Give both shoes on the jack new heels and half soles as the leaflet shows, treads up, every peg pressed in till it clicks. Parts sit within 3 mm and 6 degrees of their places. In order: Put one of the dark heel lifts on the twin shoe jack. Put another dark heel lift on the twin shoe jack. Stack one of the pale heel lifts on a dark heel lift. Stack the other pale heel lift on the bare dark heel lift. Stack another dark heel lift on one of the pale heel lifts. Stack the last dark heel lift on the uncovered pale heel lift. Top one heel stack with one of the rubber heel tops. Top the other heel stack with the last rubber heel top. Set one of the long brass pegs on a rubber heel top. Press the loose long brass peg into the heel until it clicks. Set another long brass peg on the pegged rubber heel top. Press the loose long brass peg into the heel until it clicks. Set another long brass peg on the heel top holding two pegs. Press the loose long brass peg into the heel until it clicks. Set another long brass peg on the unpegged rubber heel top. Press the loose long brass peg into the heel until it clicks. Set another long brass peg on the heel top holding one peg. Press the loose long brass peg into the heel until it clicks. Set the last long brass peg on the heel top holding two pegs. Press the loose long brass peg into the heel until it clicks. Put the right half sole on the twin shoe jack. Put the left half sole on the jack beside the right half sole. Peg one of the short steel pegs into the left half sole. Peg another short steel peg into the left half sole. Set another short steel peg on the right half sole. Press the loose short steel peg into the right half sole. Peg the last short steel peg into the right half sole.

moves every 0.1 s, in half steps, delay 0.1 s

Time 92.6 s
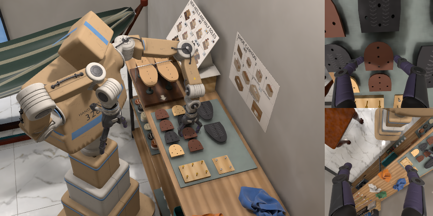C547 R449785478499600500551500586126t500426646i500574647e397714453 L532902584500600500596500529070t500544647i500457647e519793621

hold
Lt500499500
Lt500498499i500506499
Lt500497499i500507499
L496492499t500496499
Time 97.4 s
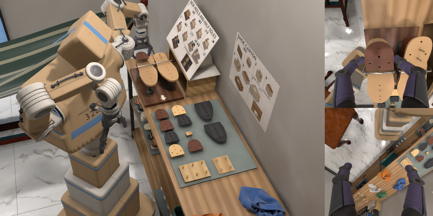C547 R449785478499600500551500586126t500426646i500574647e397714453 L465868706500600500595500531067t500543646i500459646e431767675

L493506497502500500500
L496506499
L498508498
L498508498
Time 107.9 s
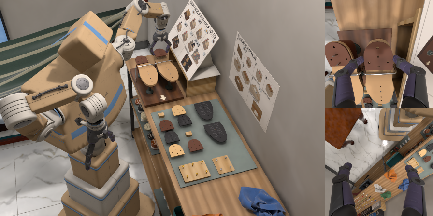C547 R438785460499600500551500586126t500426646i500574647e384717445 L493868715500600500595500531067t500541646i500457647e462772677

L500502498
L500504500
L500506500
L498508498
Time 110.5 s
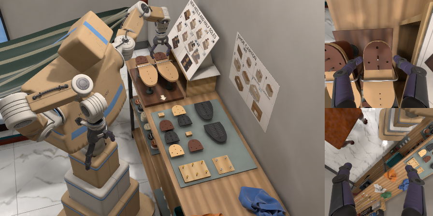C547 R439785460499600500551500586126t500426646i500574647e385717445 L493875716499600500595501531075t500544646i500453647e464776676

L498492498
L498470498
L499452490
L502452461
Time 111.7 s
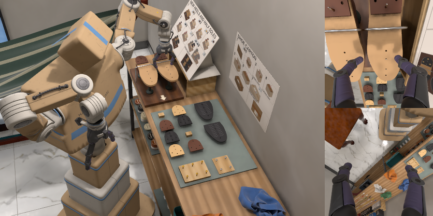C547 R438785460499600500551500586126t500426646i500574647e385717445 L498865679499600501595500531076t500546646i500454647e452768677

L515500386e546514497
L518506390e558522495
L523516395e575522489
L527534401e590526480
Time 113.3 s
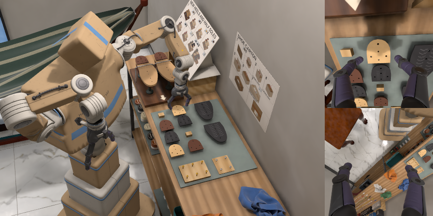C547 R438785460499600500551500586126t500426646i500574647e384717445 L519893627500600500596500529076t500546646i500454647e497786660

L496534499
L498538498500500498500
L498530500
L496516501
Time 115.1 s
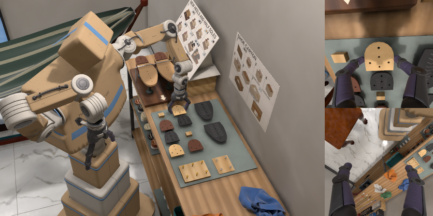C547 R439785460499600500551500586126t500426646i500574647e384717445 L518901626500600500596500530068t500543646i500459647e499789657

L498440500
L498440500
L498440500
L494438503
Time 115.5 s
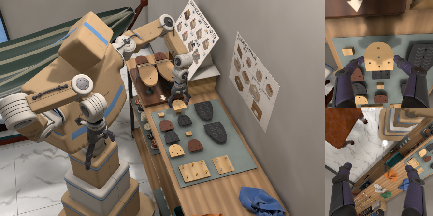C547 R438785460499600500551500586126t500426646i500574647e384717445 L518889626501600500596499530067t500543646i500459647e495785661

L479434519
L461432538
L448434554
L439440564e406476549
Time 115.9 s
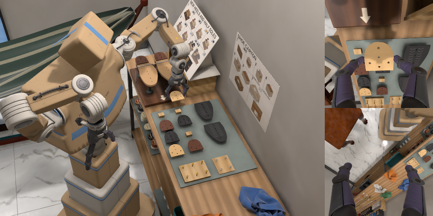C547 R439785460499600500551500586126t500426646i500574647e384717445 L513876632501600500596499530067t500543646i500459647e487779667

L436450572
L437462576498498502500
L436474585e400456519
L440484586e406460510
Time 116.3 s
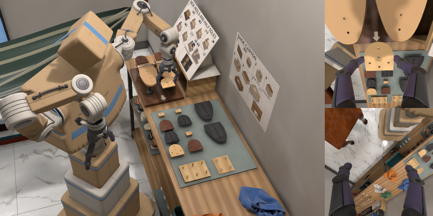C547 R438785460499600500551500586126t500426646i500574647e384717445 L501866648500600499595500530067t500543646i500459647e465774676

L443490590502500500500e411472503
L439494592e417480496
L439498590e424482493
L441498590502498500500e436486491
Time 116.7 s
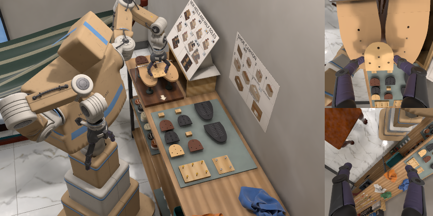C547 R438785460499600500551500586126t500426646i500574647e385717445 L488865667500600500595500530067t500543646i500459647e446767677

L441496590e444486490
L443496590e456490490
L441496592
L441498590
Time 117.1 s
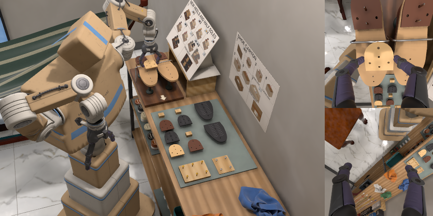C547 R438785460499600500551500586126t500426646i500574647e385717445 L476865686500600500595500531067t500543646i500459647e434764675

L441502590
L446506583
L464512556
L484514525
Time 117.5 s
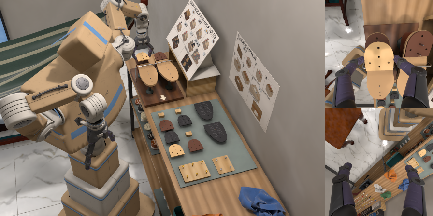C547 R438785461499600500551500586126t500426646i500574647e385717445 L465867704500600499595500531067t500543646i500459647e431764674

L495510505
hold
hold
L500496498
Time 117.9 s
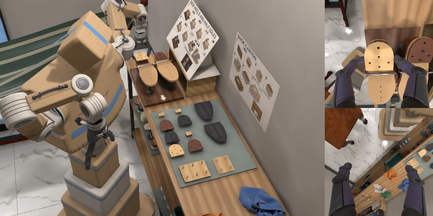C547 R438785460499600500551500586126t500426646i500574647e385717445 L464869706500600500595500531067t500543646i500459647e432766675

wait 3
L500498498
hold
L500496498
hold
hold
L498498498
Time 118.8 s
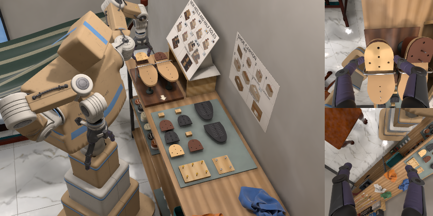C547 R438785461499600500551500586126t500426646i500574647e385717445 L464869706500600500595500531067t500543646i500459647e432766675

L496502499
L496506499500498502500
L498506498
L500508498500500500500
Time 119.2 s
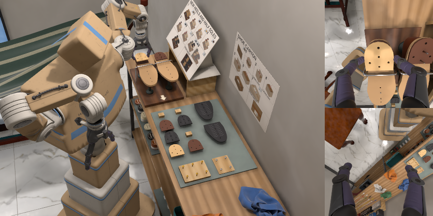C547 R438785461499600500551500586126t500426646i500574647e385717445 L464870706499600500595501532067t500543646i500459647e432766675

L500508498
L498508498
L498508498
L500508498
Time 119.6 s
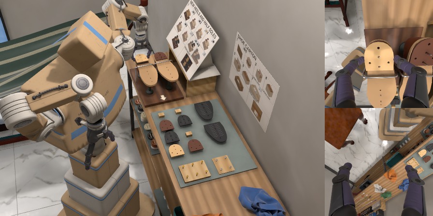C547 R438785461499600500551500586126t500426646i500574647e385717445 L464872706499600500595501532067t500543646i500459647e433768675

L500508498
L498506498
hold
hold
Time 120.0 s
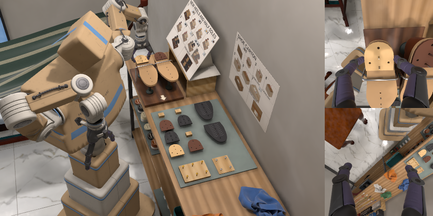C547 R438785461499600500551500586126t500426646i500574647e385717445 L464874706499600500595501532067t500543646i500459647e433769676

hold
Lt500498500i500503499
Lt500499500i500500501
Lt500502500i500498500
Lt500504500i500496500
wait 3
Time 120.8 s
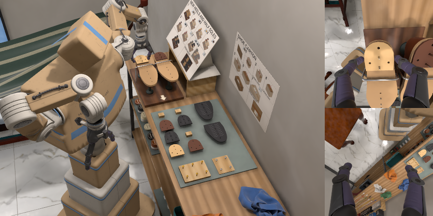C547 R438785461499600500551500586126t500426646i500574647e385717445 L464874706499600500595501532075t500546646i500455647e433769676

hold
L500484498
L500460498e491480495
L509450480e489474494
L527460451
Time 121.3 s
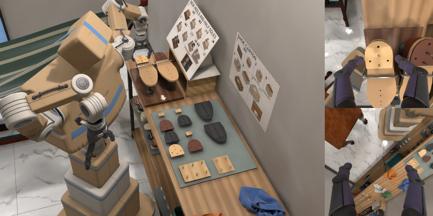C547 R438785461499600500551500586126t500426646i500574647e385717445 L464871706499600500595500532076t500547646i500455647e432767675

L545474422
L555488409
L560496404
L558498404e532514509
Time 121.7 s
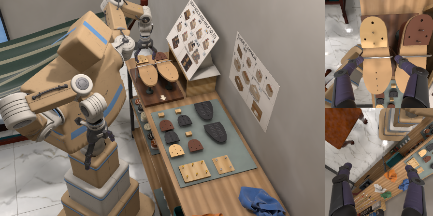C547 R438785460499600500551500586126t500426646i500574647e385717445 L473865692499600501595500532076t500547646i500455647e432763674

L558498402
L558498400
L558498402498502500500
L558498404e578522506
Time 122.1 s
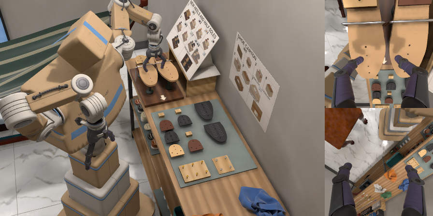C547 R438785461499600500551500586126t500426646i500574647e385717445 L485865672499600501595500532076t500547646i500455647e441766677

L554500403
L552502401
L544506400
L537510397
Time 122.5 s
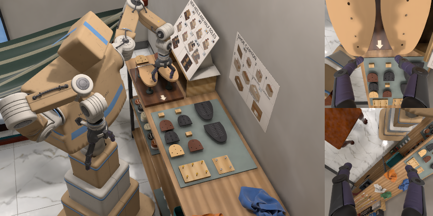C547 R439785460499600500551500586126t500426646i500574647e385717445 L498866651499600501595500531076t500547646i500455647e460770677

L529516395
L519524396
L514528393
L512530393
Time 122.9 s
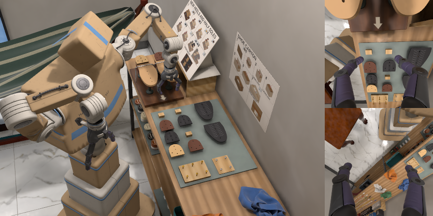C547 R439785460499600500551500586126t500426646i500574647e384717445 L505870629499600501595500531076t500547646i500455647e482777670

L508528396
L508530394e588540416
L508530394e581536405
L509528398
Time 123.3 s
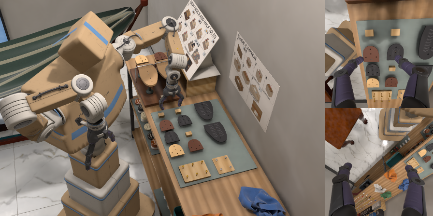C547 R439785460499600500551500586126t500426646i500574647e384717445 L507877606499600501595500531076t500547646i500455647e503786654

L508530396498502500500e557530396
L508530396e547522396
L510530393e538524389
L508528396500500498500e526526393
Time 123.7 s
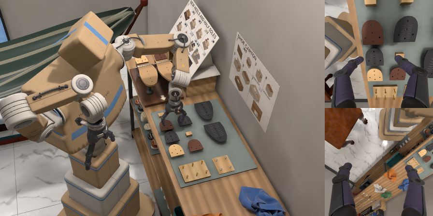C547 R439785460499600500551500586126t500426646i500574647e384717445 L510884584499600500595501530076t500547646i500455647e516792632

L509530398
L510530395
L507524414
L502512449
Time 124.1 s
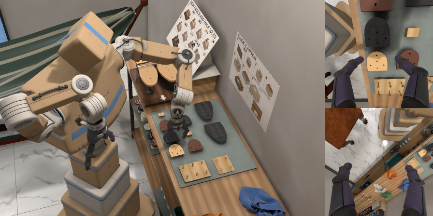C547 R438785460499600500551500586126t500426646i500574647e384717445 L513891562499600501595501530076t500547646i500455647e519798609

L501504478
L499500494
hold
hold
